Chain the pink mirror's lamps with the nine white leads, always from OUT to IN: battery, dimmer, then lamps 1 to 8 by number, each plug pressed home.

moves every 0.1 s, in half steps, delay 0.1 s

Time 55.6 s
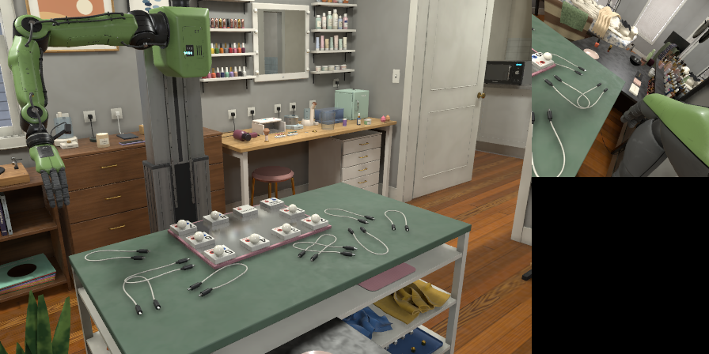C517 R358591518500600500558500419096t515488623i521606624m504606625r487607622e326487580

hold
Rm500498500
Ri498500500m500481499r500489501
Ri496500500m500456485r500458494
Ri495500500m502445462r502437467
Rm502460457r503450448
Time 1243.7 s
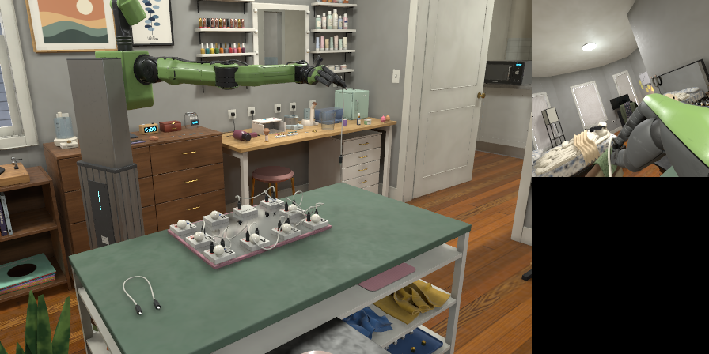C517 R562530623577542452468459414000t514536625i516558626m507544566r490542558e462524658

R499498498 B500500418
B500500416
R497498500 B500500413
B500500413
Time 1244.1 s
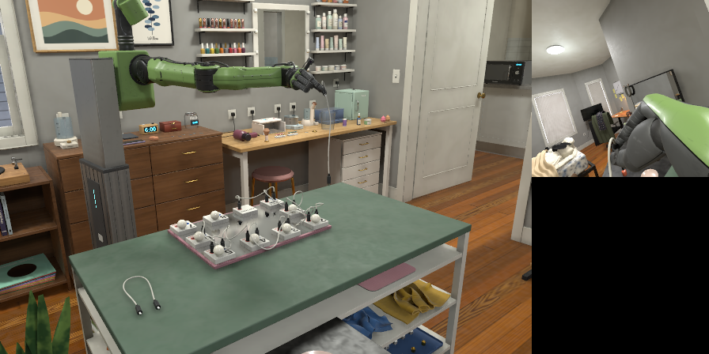C517 R536530574563543435449459424000t514536625i516558626m507544566r490542558e448524632

B500500412
R498498501500500500500 B500500412
B500500413
B500500415
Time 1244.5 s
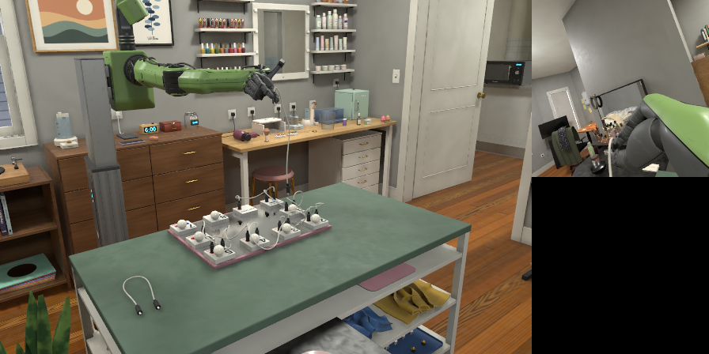C517 R497530530545543422432460439000t514536625i516558626m507544566r490542558e425524608

B500500417
B500500422
B500500427
B500500431
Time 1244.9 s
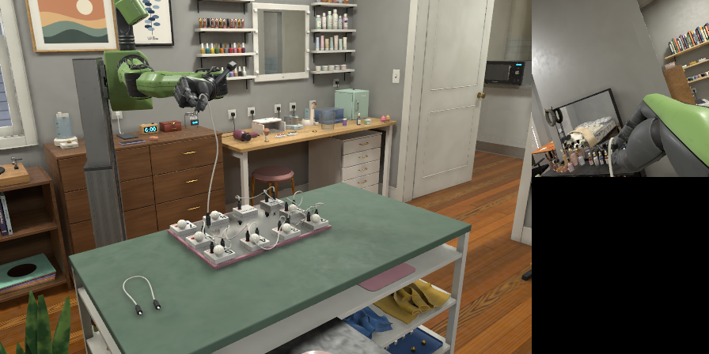C517 R452530499526543413420460456000t514536625i516558626m507544566r490542558e400524592

R501500504 B500500438
B500500444
B500500451
R503498503 B500500459
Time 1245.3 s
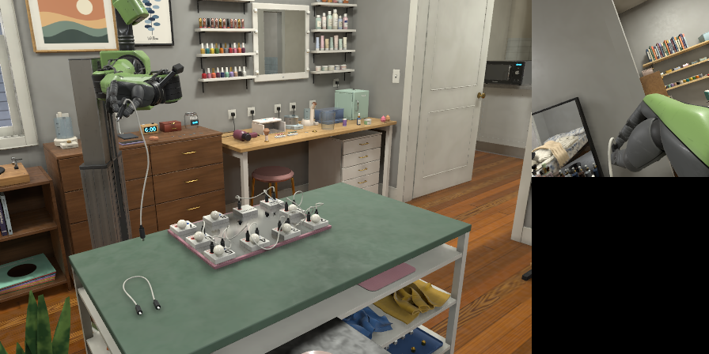C517 R414530484510543410413460471000t514536625i516558626m507544566r490542558e378524583

B500500467
B500500475
R503498503 B500500483
hold
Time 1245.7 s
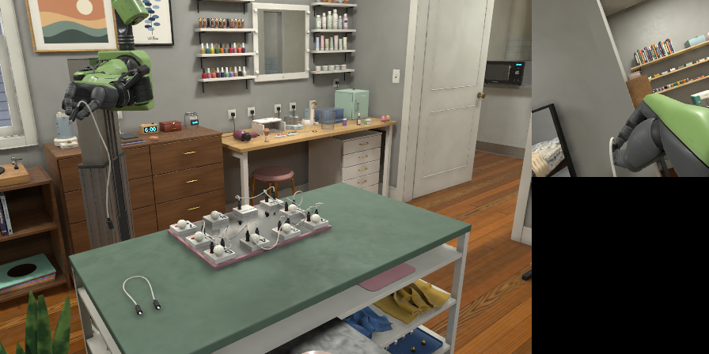C517 R394530479502543410411460479000t514536625i516558626m507544566r490542558e365524581

R503498503
hold
hold
R500500500
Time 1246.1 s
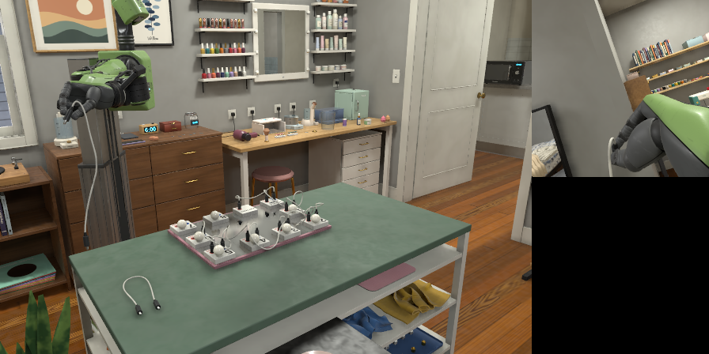C517 R392530479502543410411460479000t514536625i516558626m507544566r490542558e363524580

R500500500
R500500500500500500500
hold
hold
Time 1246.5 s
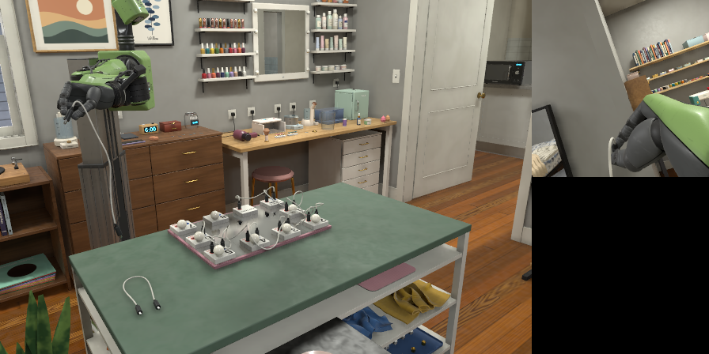C517 R393530478502543410411460479000t514536625i516558626m507544566r490542558e363524580

hold
hold
hold
hold
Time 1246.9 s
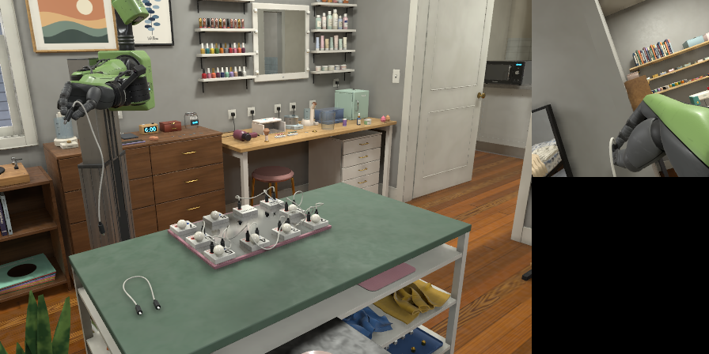C517 R393530478502543410411460479000t514536625i516558626m507544566r490542558e363524580

hold
hold
hold
hold
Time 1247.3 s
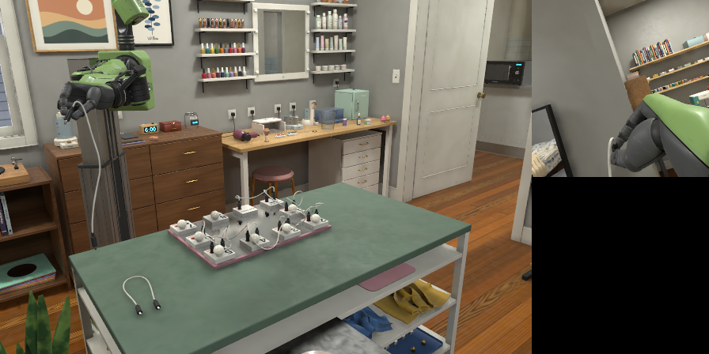C517 R393530478502543410411460479000t514536625i516558626m507544566r490542558e363524580

R500498503501500502500
R500500503502500506500
R498500504505500509500
R497500505506502513500
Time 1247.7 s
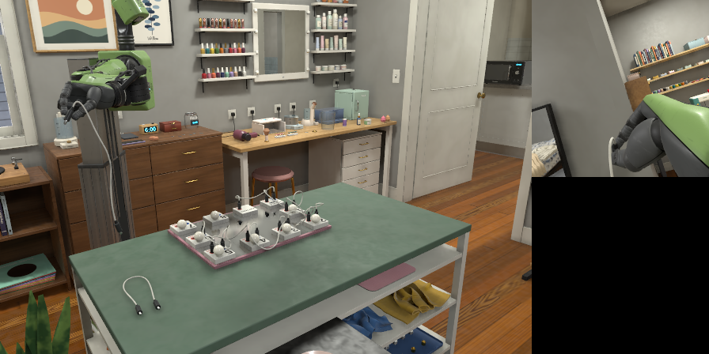C517 R392530479501544410412458479000t514536625i516558626m507544566r490542558e363524580

R496500508508502516500
R496502508511502519500
R495502509514502523500
R495502509515502527500
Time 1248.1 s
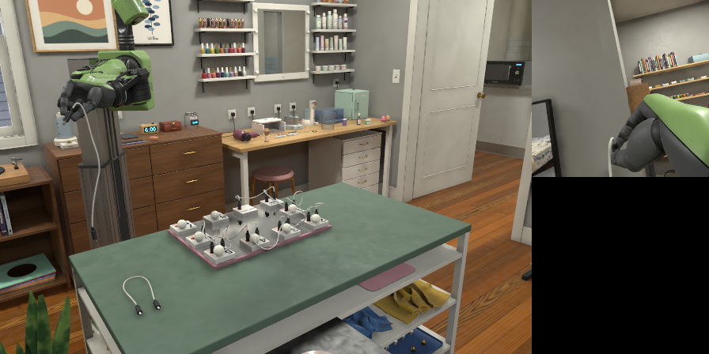C517 R391531480494550413417449477000t514536625i516558626m507544566r490542558e363523580

R495502512517502530500
R493504514518504532500
R492504515520504533500t501508497
R492504515520504533500
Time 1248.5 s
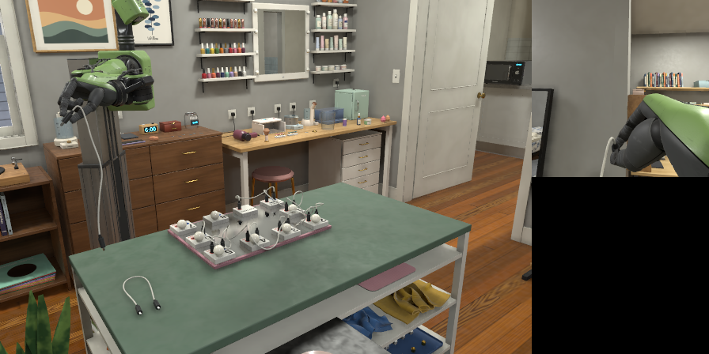C517 R390532483481557420429436471000t514536625i516558626m507544566r490542558e363523580

R492502515521502532500
R492504515521504532500
R493504516521502532500
R493506516521502532500
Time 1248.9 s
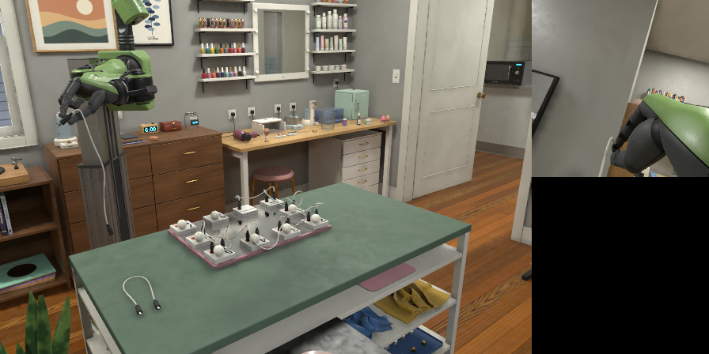C517 R387533486465562430445426462000t514536625i516558626m507544566r490542558e363522580

R493504516521502532500
R490504516522504533500
R490504516523504531500
R491506518523504531500
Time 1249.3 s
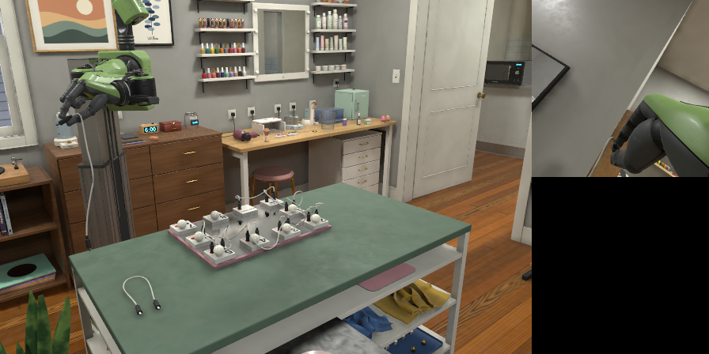C517 R385534490449563441462422450000t514536625i516558626m507544566r490542558e363522580

R493508516523502531500
R493508516524502532500
R491506518526504531500
R491506518524504529500
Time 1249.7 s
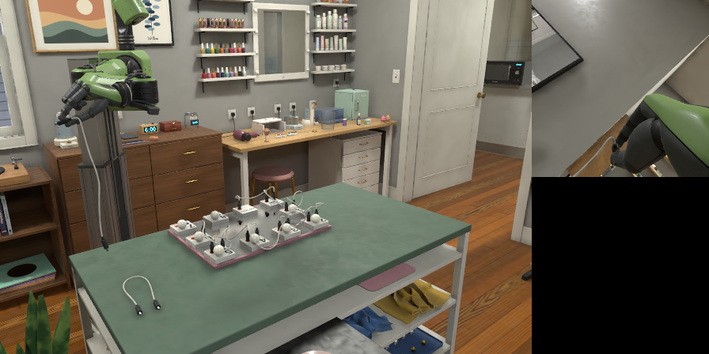C517 R383536493435559452477425438000t514536625i516558626m507544566r490542558e363522580

R491506518524504529500
R493508516524502529500
R491508518524502529500
R491508520524504529500
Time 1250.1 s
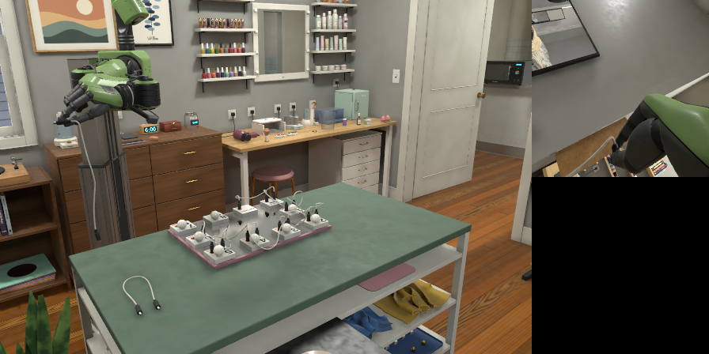C517 R381537497422551464491434426000t514536625i516558626m507544566r490542558e363523580

R491508520524504529500
R489508522524506529500
R490506519523506528500
R490506519522506523500
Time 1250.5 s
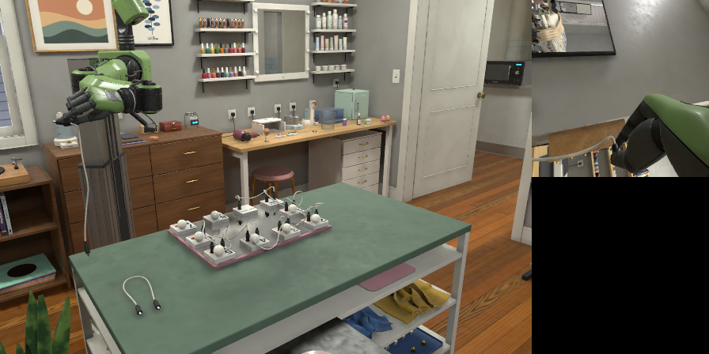C517 R378538502412539475501447415000t514536625i516558626m507544566r490542558e362524580

R491504518519506520500
R493504516517506517500
R493504514514504514500
R496504511512504511500
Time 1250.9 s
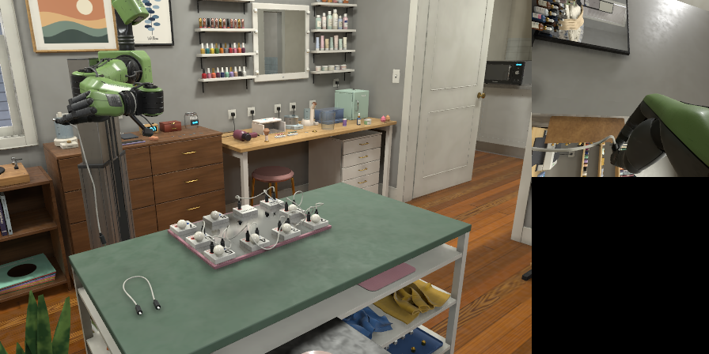C517 R377539505406529482504459409000t514536625i516558626m507544566r490542558e362524580

R496502508508504509500
R496500508505502506500e500500500
hold
hold
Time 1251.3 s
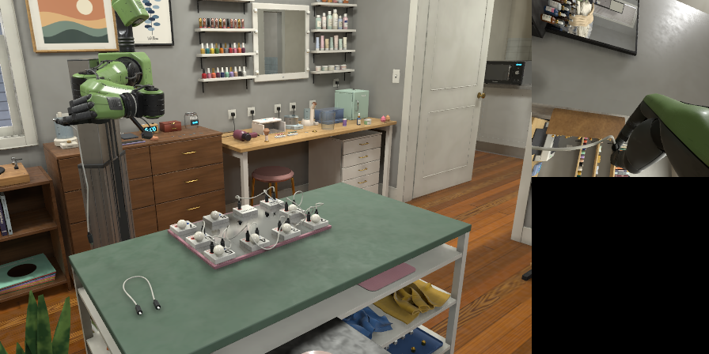C517 R376539507404525486505464407000t514536625i516558626m507544566r490542558e362526580

R500504503500500500500
hold
hold
hold
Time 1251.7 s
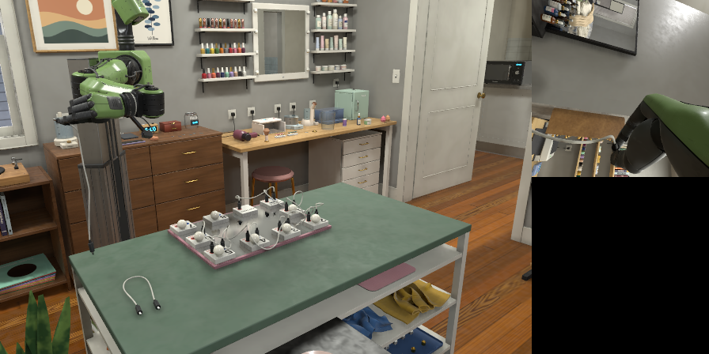C517 R376539507404525486505464407000t514536625i516558626m507544566r490542558e362525580

hold
hold
hold
hold
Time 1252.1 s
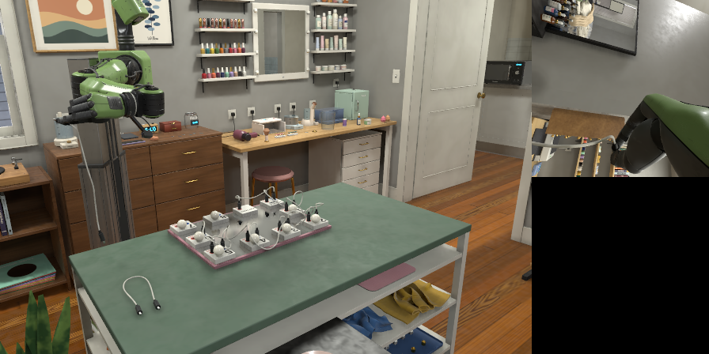C517 R376539507404525486505464407000t514536625i516558626m507544566r490542558e362525580

hold
hold
hold
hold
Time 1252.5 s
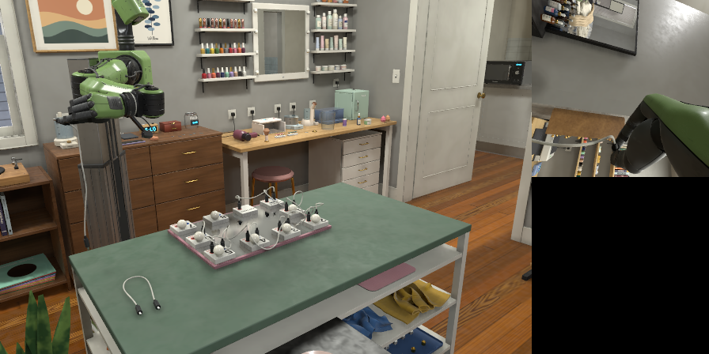C517 R376539507404525486505464407000t514536625i516558626m507544566r490542558e362525580

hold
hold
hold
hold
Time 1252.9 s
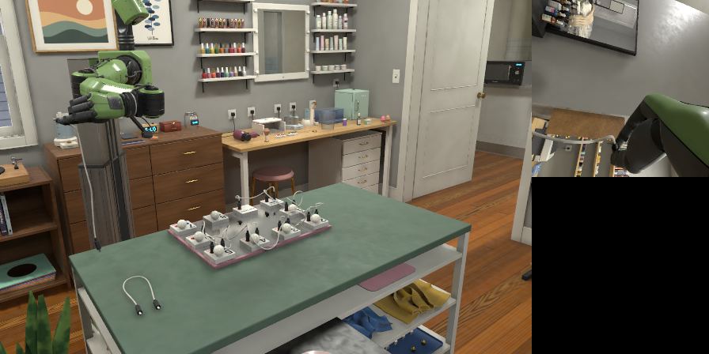C517 R376539507404525486505464407000t514536625i516558626m507544566r490542558e362525580

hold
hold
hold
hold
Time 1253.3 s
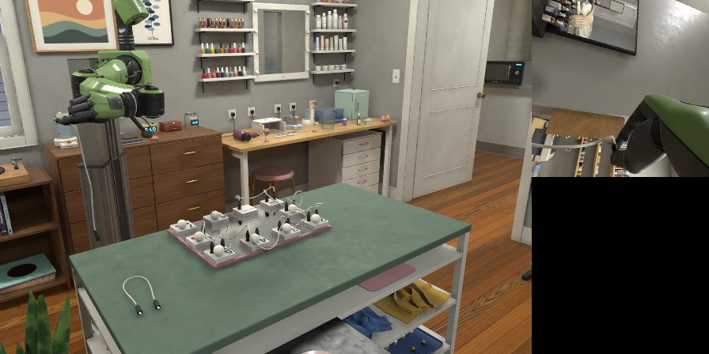C517 R376539507404525486505464407000t514536625i516558626m507544566r490542558e362525580

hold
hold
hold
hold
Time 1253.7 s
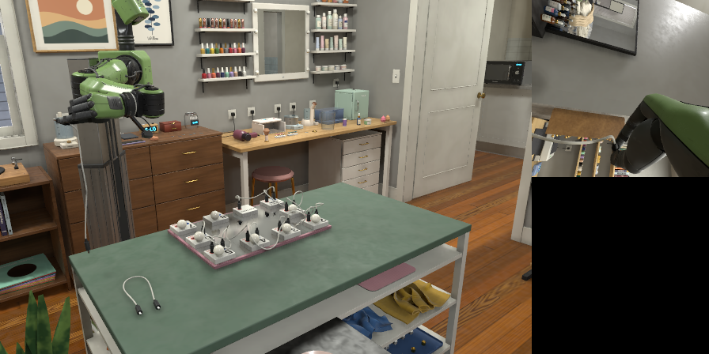C517 R376539507404525486505464407000t514536625i516558626m507544566r490542558e362525580

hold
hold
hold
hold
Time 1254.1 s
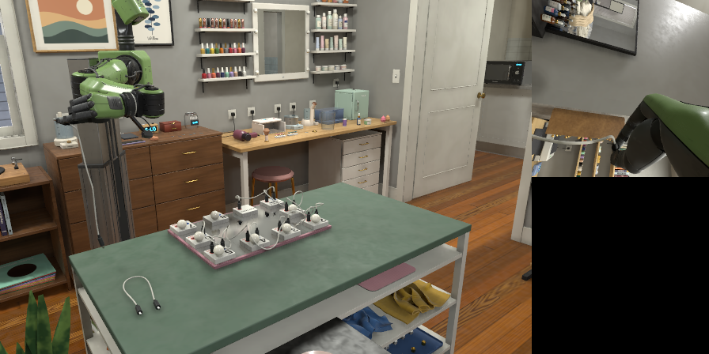C517 R376539507404525486505464407000t514536625i516558626m507544566r490542558e362525580

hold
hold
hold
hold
